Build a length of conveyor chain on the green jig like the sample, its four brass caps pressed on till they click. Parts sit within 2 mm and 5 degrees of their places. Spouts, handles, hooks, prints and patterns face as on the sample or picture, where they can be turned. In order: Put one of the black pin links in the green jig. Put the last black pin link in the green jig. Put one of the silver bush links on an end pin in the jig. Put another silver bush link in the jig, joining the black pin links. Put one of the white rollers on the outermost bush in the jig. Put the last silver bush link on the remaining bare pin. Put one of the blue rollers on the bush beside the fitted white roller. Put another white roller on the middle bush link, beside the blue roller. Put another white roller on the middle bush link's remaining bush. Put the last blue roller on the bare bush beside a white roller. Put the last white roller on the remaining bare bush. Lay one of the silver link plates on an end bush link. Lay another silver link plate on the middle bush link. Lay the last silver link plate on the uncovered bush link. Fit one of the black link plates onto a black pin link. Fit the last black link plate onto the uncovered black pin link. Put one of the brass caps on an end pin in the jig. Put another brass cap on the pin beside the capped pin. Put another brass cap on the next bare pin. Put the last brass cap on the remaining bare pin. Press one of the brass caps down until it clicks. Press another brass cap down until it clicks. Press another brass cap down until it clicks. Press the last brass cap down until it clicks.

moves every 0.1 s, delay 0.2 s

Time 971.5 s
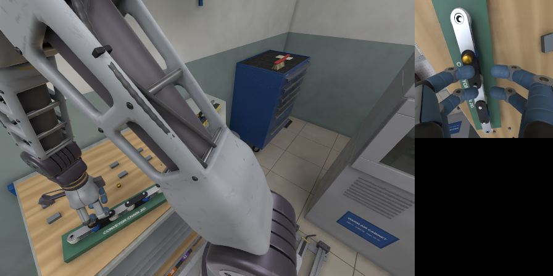C540 R411628321500600500457500590024t518479631i518519631m482519630r482481631e459487301

R500500535500519500500i500501499
R500502535501519500500
R500505534501519500500
R501510532500519500500
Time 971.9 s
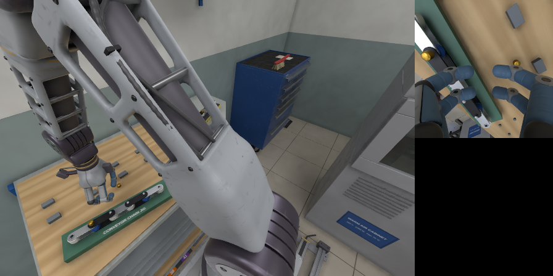C540 R411628336500600500484500599025t518479631i518520631m482520630r482480631e459489309

R500515530500519500500
R500521524500518500500
R500525517501517500500
R500522510501513500500
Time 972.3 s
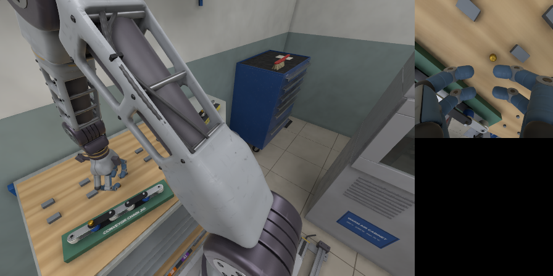C540 R411633348500600499508500600025t518479631i518521630m482520630r482480631e458493316

R500516503500509500500
R500508500
R500502500
hold
